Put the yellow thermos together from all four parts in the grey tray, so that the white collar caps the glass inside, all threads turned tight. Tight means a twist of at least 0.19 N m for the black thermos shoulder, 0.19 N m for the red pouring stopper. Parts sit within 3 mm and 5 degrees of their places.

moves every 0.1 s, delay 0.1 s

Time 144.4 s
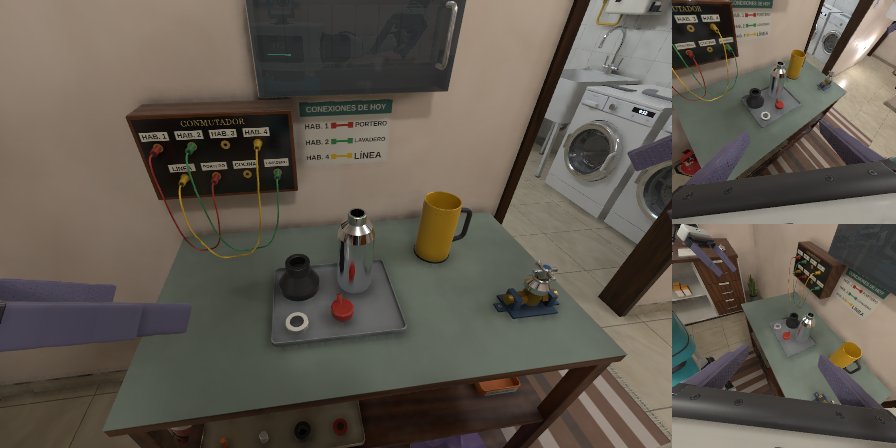C536 R581538318434567533544500590128e635536236 L453561300550567554585471457128e378562221 E475536

B500500453
B500500449
B500500444
B500500440
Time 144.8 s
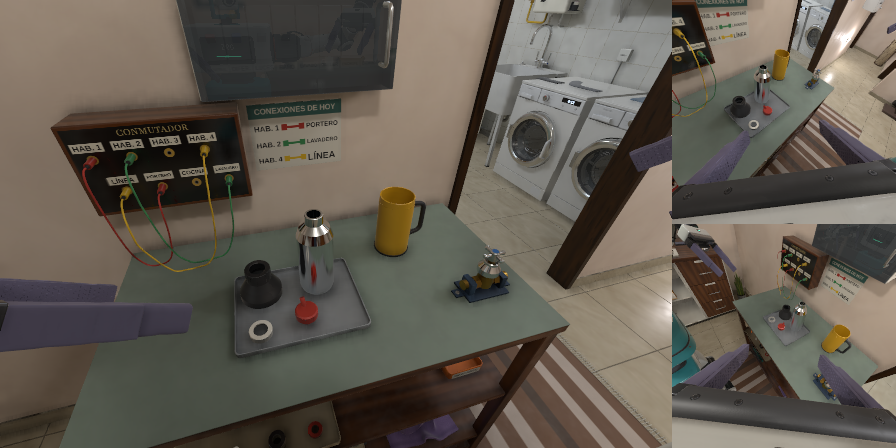C536 R581538318434567533544500590128e635536235 L454561300550567554585471457128e378562221 E475536

B500500436
B500500432
B500500428
R501500500 B500500426
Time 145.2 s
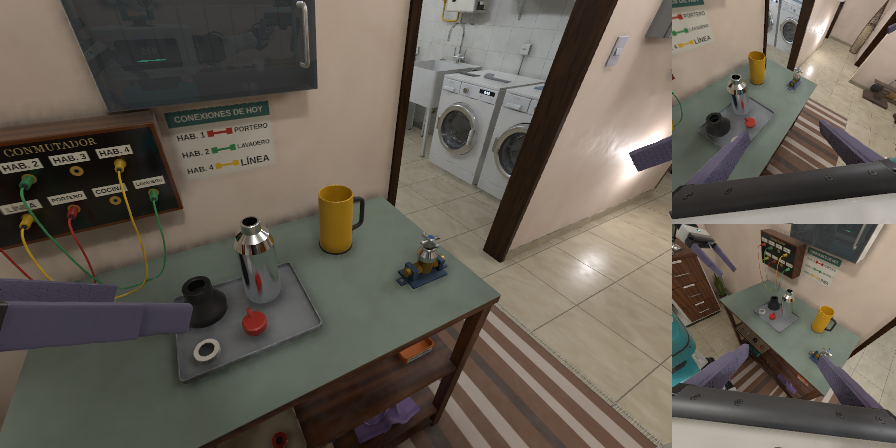C536 R581538318434567533544499590128e635536235 L454561300550567554585471457128e378562221 E475536

L501500500 B500500423
B500500421
B500500419
B500500418
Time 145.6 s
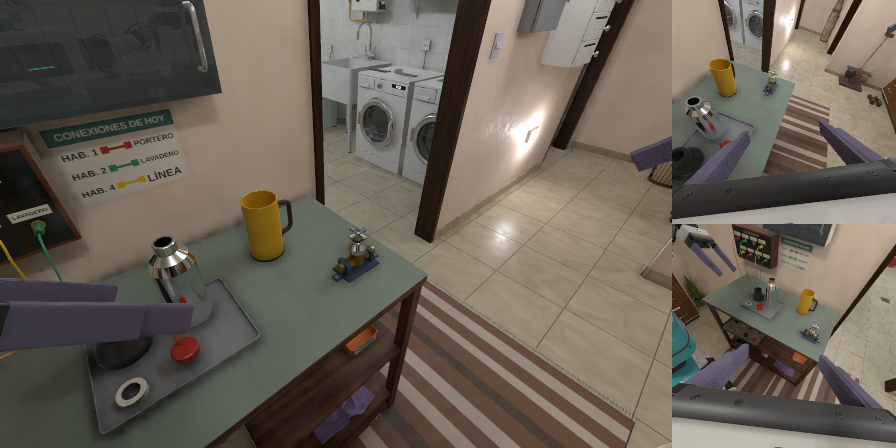C536 R581538318434567533544499590128e635536231 L454561300550567554585471457128e378562225 E475536

B500500418
B500500417
B500500417
B500500418
